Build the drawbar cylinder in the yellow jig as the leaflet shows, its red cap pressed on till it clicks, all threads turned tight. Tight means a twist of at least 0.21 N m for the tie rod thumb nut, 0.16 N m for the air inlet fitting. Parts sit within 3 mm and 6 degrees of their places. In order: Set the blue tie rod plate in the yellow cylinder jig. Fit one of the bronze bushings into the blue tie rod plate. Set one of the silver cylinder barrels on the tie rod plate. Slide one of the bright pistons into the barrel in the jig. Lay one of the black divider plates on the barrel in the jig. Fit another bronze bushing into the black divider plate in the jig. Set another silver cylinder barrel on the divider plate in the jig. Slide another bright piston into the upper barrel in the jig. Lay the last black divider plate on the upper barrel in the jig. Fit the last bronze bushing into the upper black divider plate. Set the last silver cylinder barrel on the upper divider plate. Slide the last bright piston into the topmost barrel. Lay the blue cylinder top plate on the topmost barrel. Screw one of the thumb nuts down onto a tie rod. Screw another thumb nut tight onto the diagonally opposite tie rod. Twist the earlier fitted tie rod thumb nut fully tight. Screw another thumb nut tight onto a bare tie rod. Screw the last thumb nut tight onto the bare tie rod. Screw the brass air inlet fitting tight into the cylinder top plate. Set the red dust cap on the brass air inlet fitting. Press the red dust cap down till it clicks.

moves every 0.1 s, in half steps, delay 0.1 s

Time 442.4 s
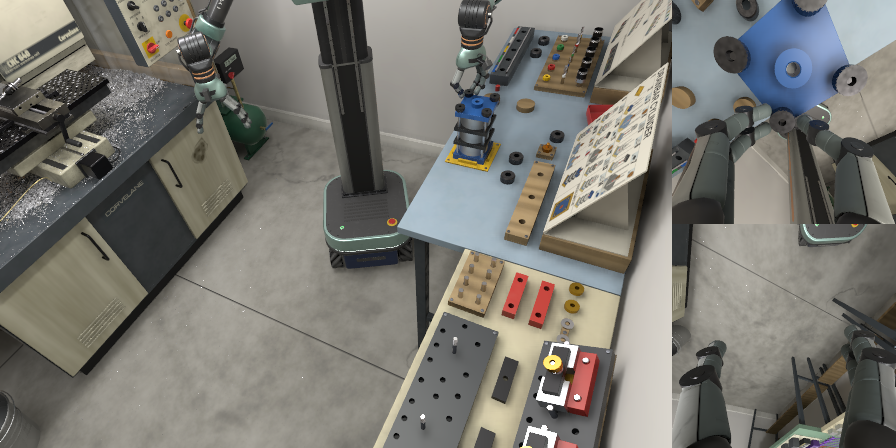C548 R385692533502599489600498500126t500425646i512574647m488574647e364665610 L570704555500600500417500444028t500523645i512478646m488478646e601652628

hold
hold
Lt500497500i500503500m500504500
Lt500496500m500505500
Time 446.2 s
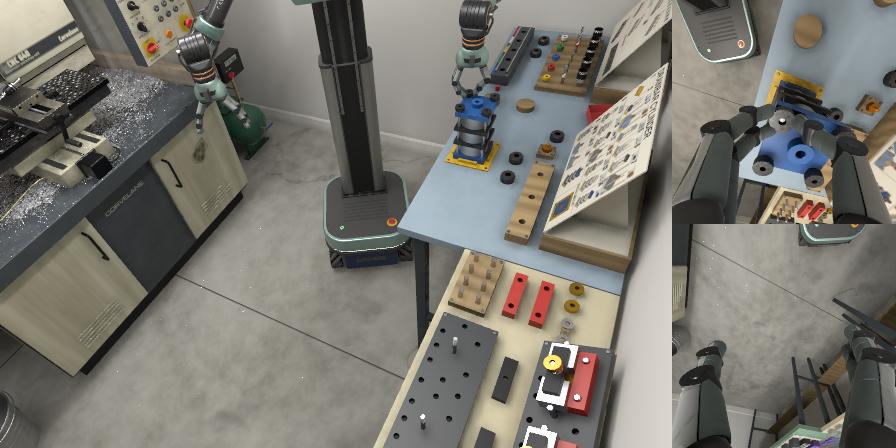C548 R385692533502599489600498500126t500425646i512574647m488574647e364665610 L571705554500600499593500463016t500517644i512483646m488485646e602650628

hold
L503498505500506500500
L503498505500502500500
hold
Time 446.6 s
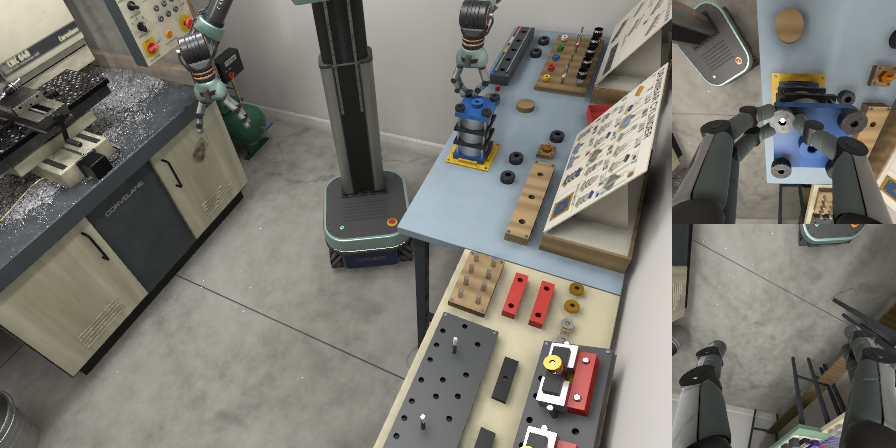C548 R385692533502599489600498500126t500425646i512574647m488574647e364665610 L571705555500600500585500448016t500517644i512483646m488485646e602650628

Lt500477489i500519492m500517493
Lt500492497i500507498m500506498
Lt500501500i500499500m500499500
Lt500502500i500498500m500498500
Lt500503500i500497500m500497500
L502498503t500503500i500496500m500497500
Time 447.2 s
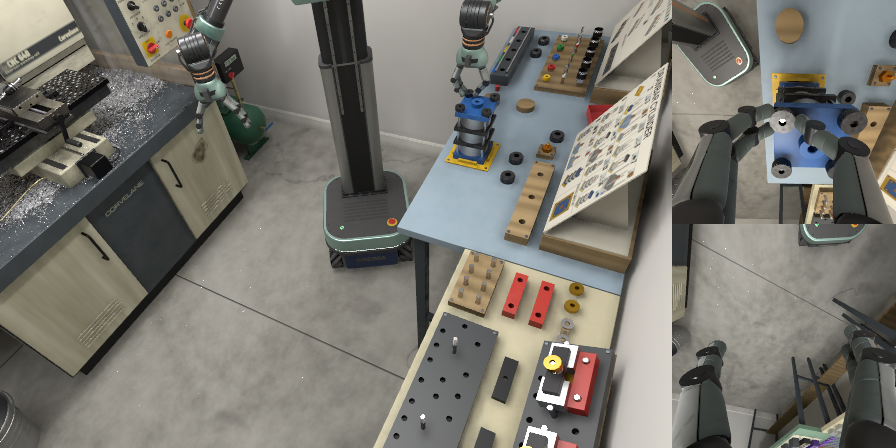C548 R385692533502599489600498500126t500425646i512574647m488574647e364665610 L571705555500600500585500448023t500521645i512480646m488481646e602650628

L502494503t500505500i500496500m500494500
L501480502i500497500m500493500
L500462500500498500500i500498500m500496500
L503440493500490500500
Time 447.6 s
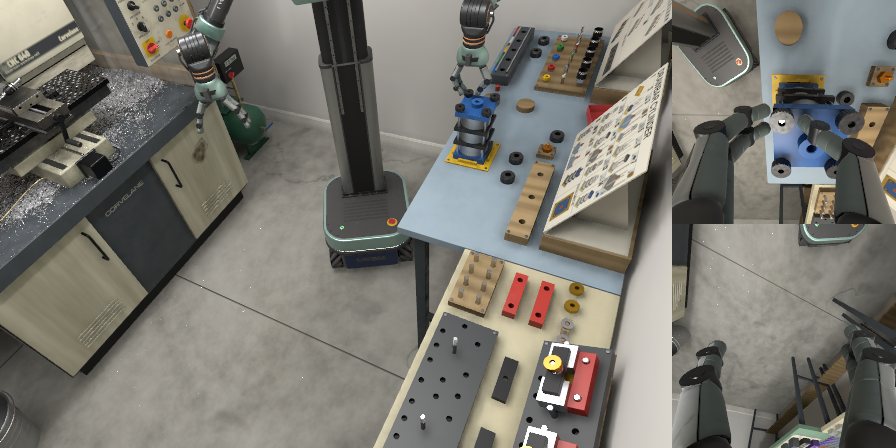C548 R385691533502599489600498500126t500425646i512574647m488574647e364665610 L571701555500600500585500448032t500525645i512476646m488475646e604646627

L509430483500480500500t500501500
L515446467500466500500
L522472454500454500500t500501500
L526490442500442500500t500500501
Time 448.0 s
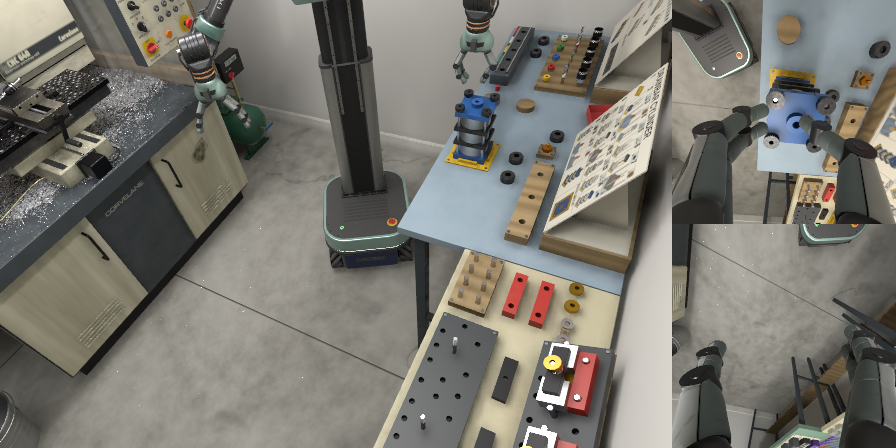C548 R385691533502599488600498500126t500425646i512574647m488574647e364665610 L573690549500600500594500465034t500526645i512476646m488475646e605645620

L527498437500436500500
L531504439500432500500
L535508449499432498500
L543518463499432498500
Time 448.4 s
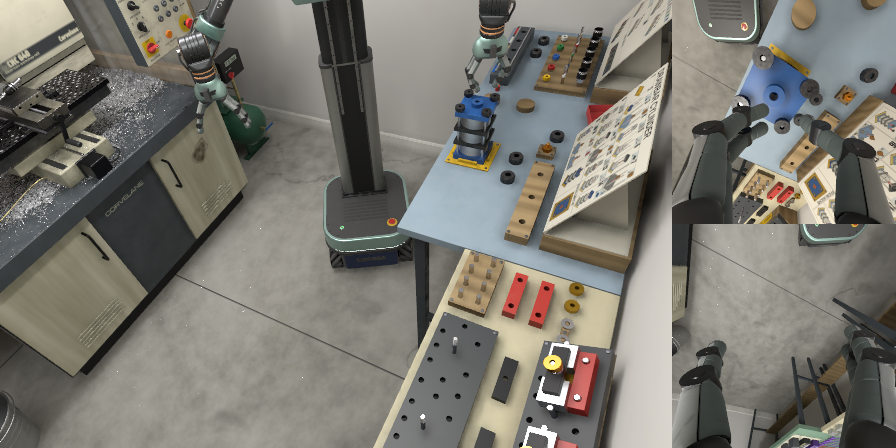C548 R385692533502599489600498500126t500425646i512574647m488574647e364665610 L580691536499600500599501511034t500526646i512476646m488475646e595657610

L551528476499432498500
L558536491499432498500
L560542499499430498500
L561544501497432499500
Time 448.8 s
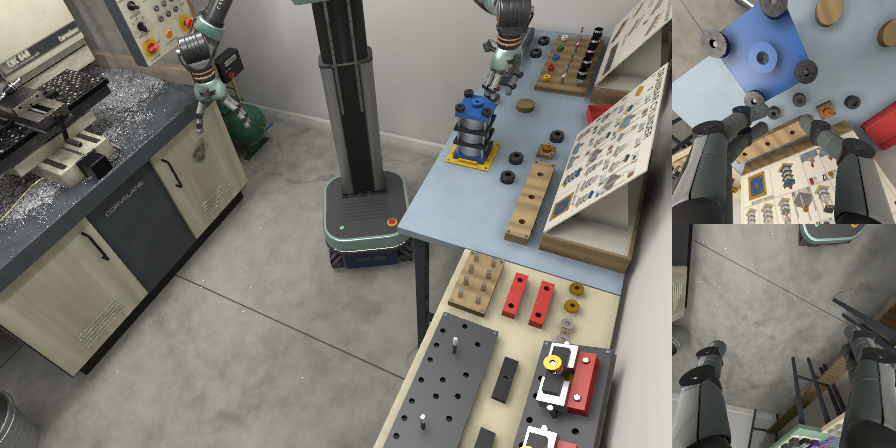C548 R385691533502599489600498500126t500425646i512574647m488574647e364665610 L593698531500600501578500563034t500526646i512476646m488475646e595656609

L561544501497432499500
L559542502500432500500
L558542500500432500500
L558544500499432498500
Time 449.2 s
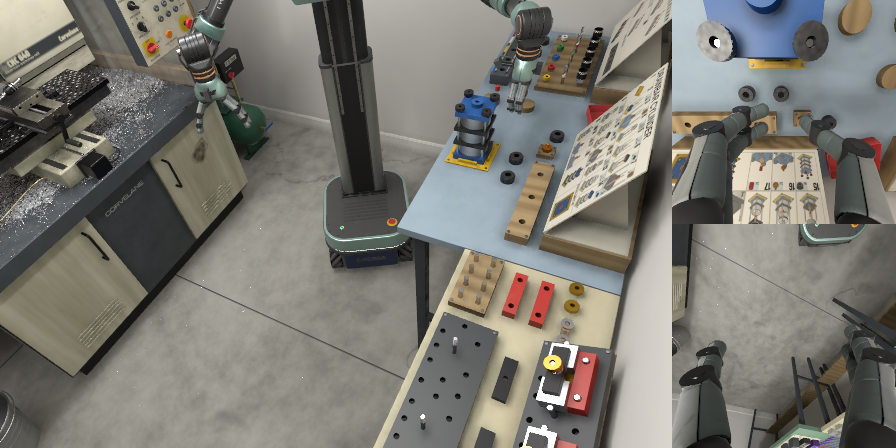C548 R385691533502599489600498500126t500425646i512574647m488574647e364665610 L606708531499600500537500593034t500526646i512476646m488475646e597655610

L558544500499432498500
L559542502499432498500
L559540502500434500500
L555540502500436500500
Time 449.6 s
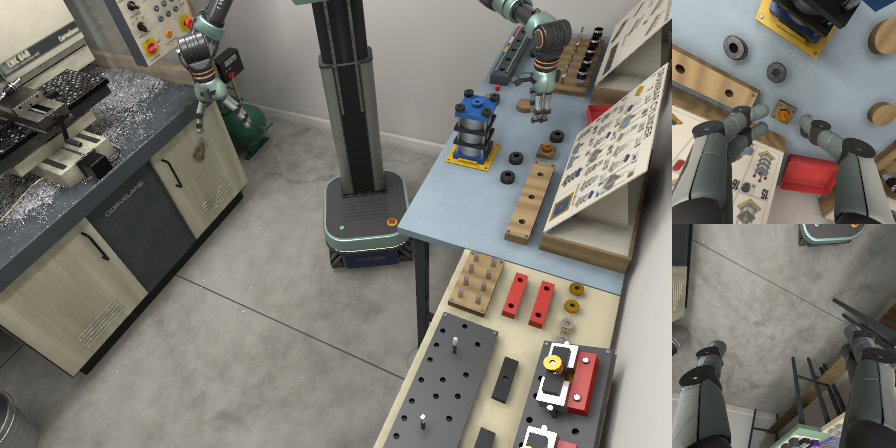C548 R385691533502599488600498500126t500425646i512574647m488574647e364665610 L619718531499600500487500599034t500526646i512476646m488475646e595655607

L549540501499440498500
L539548500499452498500
L529554501499468498500
L514552501499482498500
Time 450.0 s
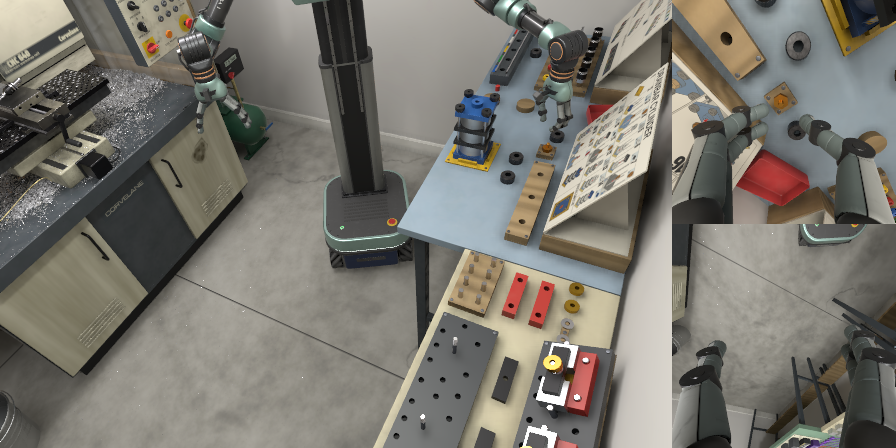C548 R385691533502599488600498500126t500425646i512574647m488574647e364665610 L627727531499600500455500589034t500526646i512476646m488475646e592656600

L505540501
L499522503
hold
L499498503500500500500
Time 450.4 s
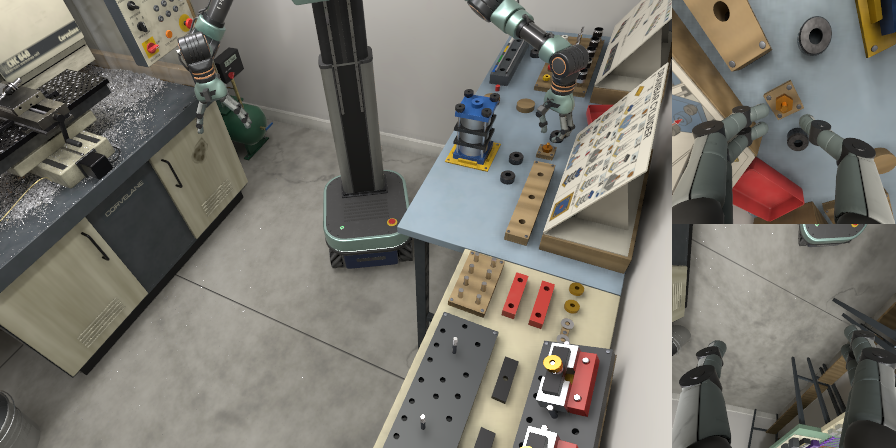C548 R385692533502599489600498500126t500425646i512574647m488574647e364665610 L628735531500600500451500587034t500526646i512476646m488475646e590657598

hold
hold
hold
hold
hold
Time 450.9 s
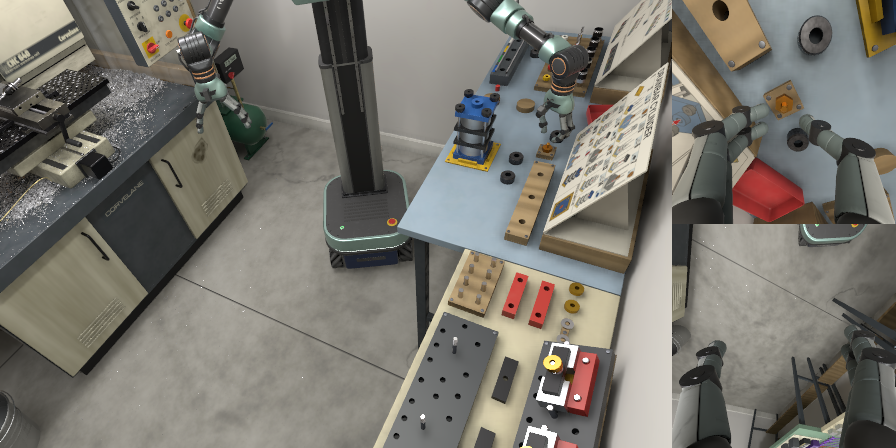C548 R385691533502599489600498500126t500425646i512574647m488574647e364665610 L628735531500600500451500587034t500526646i512476646m488475646e590657598

L499512503t500501500i500498501m500499500
L499528503500498500500
L498542501
L498548501
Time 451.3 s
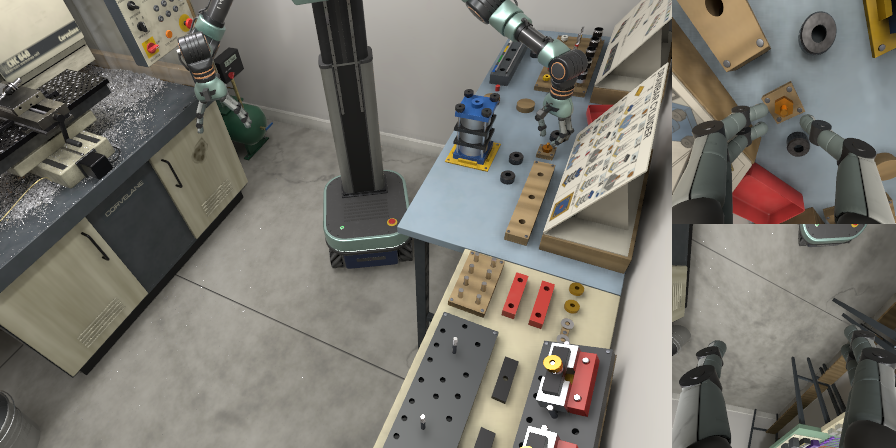C548 R385691533502599488600498500126t500425646i512574647m488574647e364665610 L629740531499600500450500586035t500527646i512474647m488474646e587658594

L498540501499500498500
L498524501
L499510503
hold
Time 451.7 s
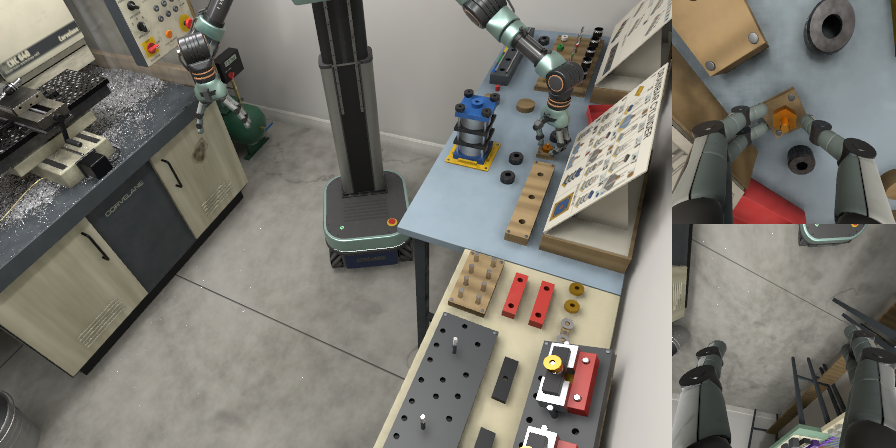C548 R385692533502599489600498500126t500425646i512574647m488574647e364665610 L628747530500600500450500586036t500527646i512474647m488474646e585657590

hold
hold
Lt500495500i500505500m500504500
Li500506500m500505500
Lt500495500i500506500
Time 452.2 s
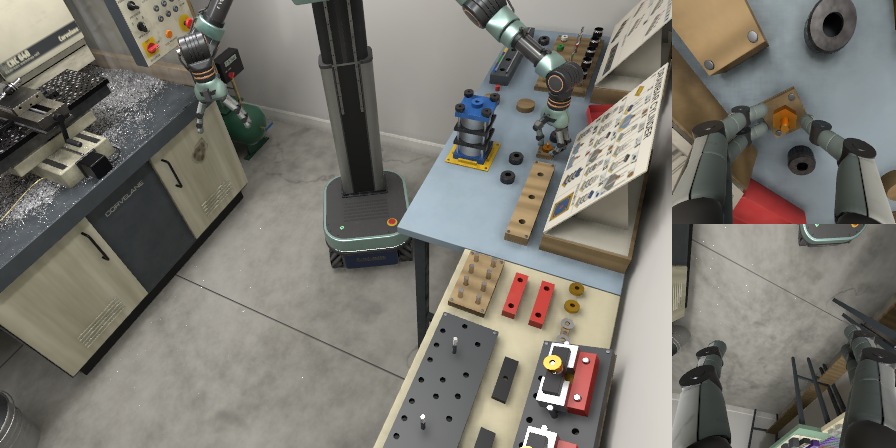C548 R385691533502599489600498500126t500425646i512574647m488574647e364665610 L628747530500600500450500586029t500523646i512477647m488477646e585657590

Lt500494500i500506500m500505500
Lt500494500i500506500m500505500
Lt500499499i500503499m500505500
Lt500498499m500501500
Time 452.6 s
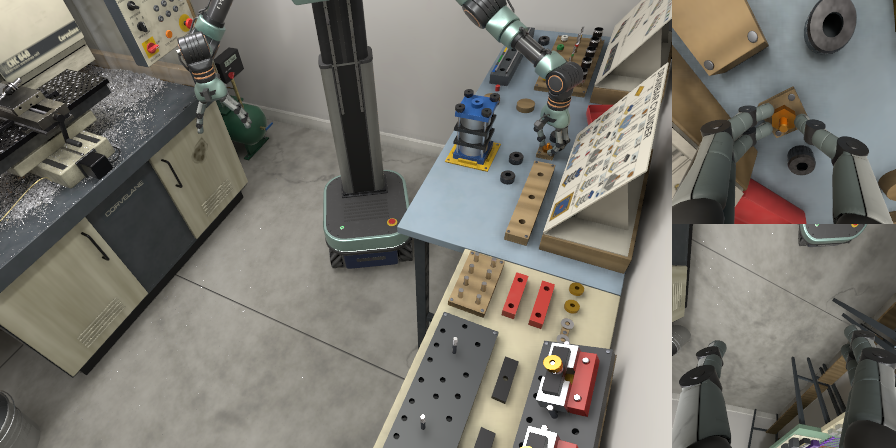C548 R385691533502599489600498500126t500425646i512574647m488574647e364665610 L628747530500600500450500586022t500521646i512482647m488481647e585657590

Lt500492498i500506498m500504499
Lt500486495i500510497m500507497
Lt500482493i500513495m500511496
L498494501
L498480501t500484494i500513495
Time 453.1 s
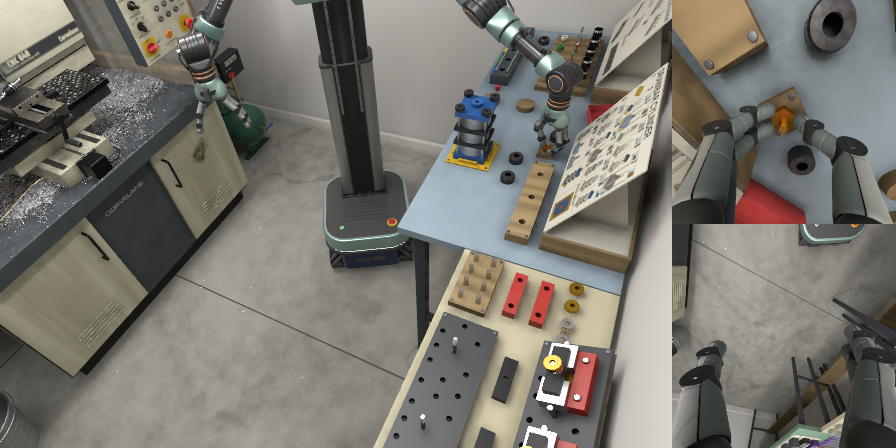C548 R385691533502599489600498500126t500425646i512574647m488574647e364665610 L628747531500600500450500586019t500518645i512482647m488482646e585658590

L497462502500498500500t500485494
L483442506500490500500
L468430510500484500500
L454420513500478500500
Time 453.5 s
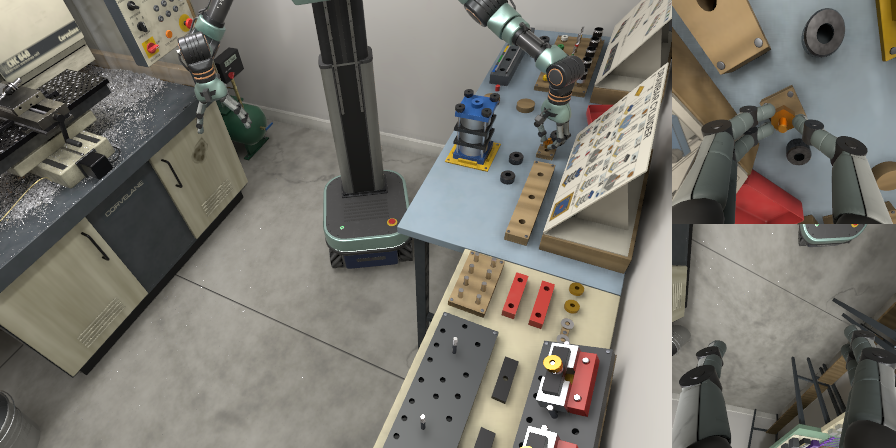C548 R386691533502599489600498500126t500425646i512574647m488574647e364665610 L625736531501600500445500583019t500518645i512482647m488482646e589659600

L444412515498472501500
L439408515498470501500
L437406515501468502500
L437406515501468502500
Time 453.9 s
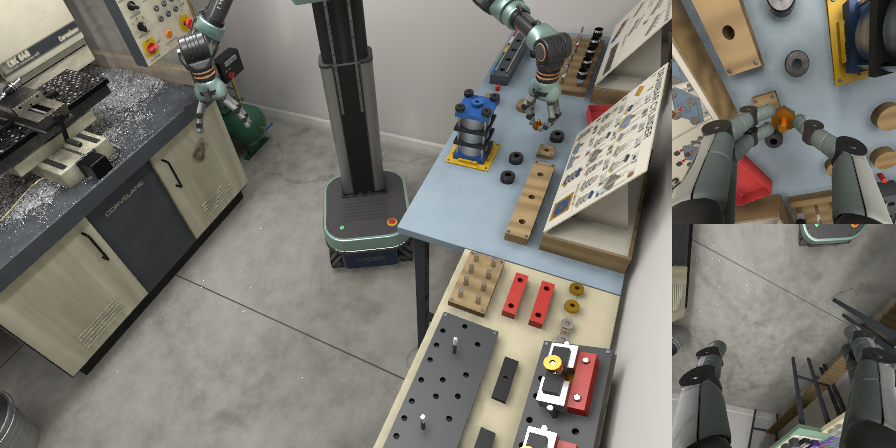C548 R385691533502599489600498500126t500425646i512574647m488574647e364665610 L613718534501600500428501570019t500518645i512482647m488482646e597655612

L438408514499468503500
L432410515499464503500
L426414517501462502500
L416432520501456502500
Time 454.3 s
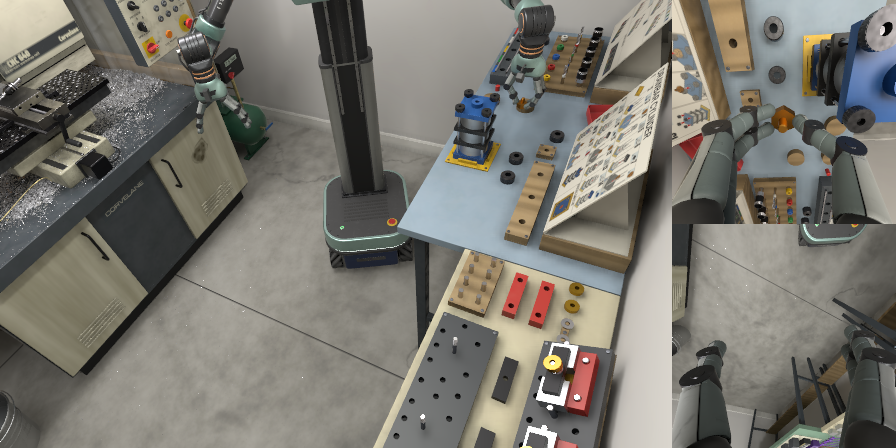C548 R385691533502599489600498500126t500425646i512574647m488574647e364665610 L598699537501600500413501549019t500518645i512482647m488482646e603647616

L406454522500450500500
L403474521500450500500
L413488518499456503500
L435500516499466503500
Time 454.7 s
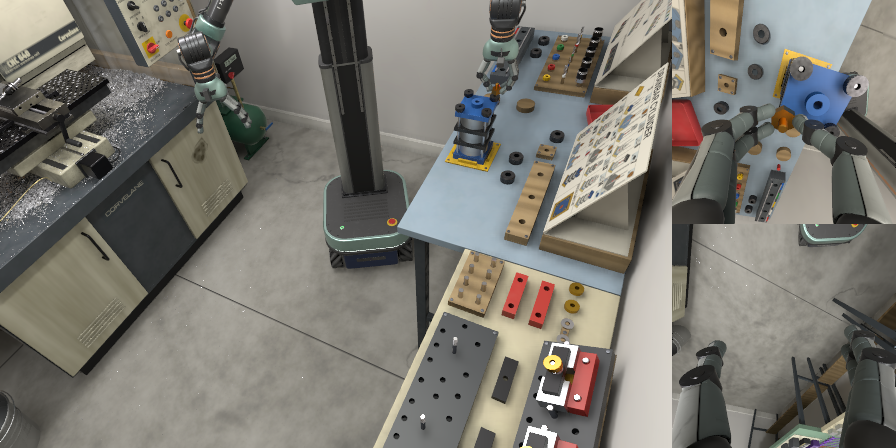C548 R385692533502599489600498500126t500425646i512574647m488574647e364665610 L579693541500600500401500517019t500518645i512482647m488482646e599653616

L462512511500480500500
L485514507500490500500
hold
L501500502
